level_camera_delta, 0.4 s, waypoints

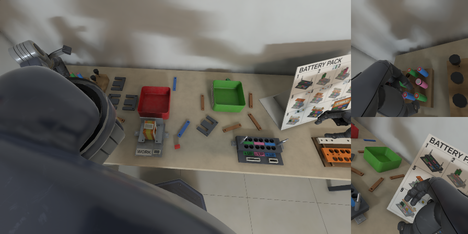R 574 535 251, -32 94 11, -36 -23 90, 40, tips 15 19 125, 24 74 126, 6 74 125, -10 40 66, -21 39 60. L -507 535 520, 1 100 -1, 45 -1 -89, 13, tips 15 -27 124, 15 -66 126, 6 -44 74, -10 -40 66, -21 -39 60. Base. Head 34 60. Camera 1527, 0 87 49, 100 0 0

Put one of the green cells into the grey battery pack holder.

R500500500500500500499t500500500i500499500m500500500r500500500l501500500 L465523507501494501499t500500500i500500500m500500500r500500500l500500500 B500500500 E500500
